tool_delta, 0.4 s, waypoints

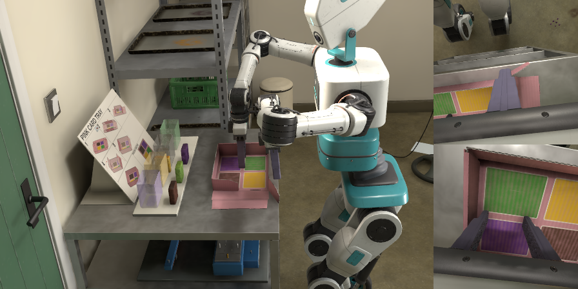R 26 989 1759, 0 100 0, -9 0 -100, 68. L 135 923 1524, 8 100 -1, -8 0 -100, 0. Base. Camera 1003, -3 46 89, 100 7 0

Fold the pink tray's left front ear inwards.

R500500509500500500501 L497514551499496501500 B500500500
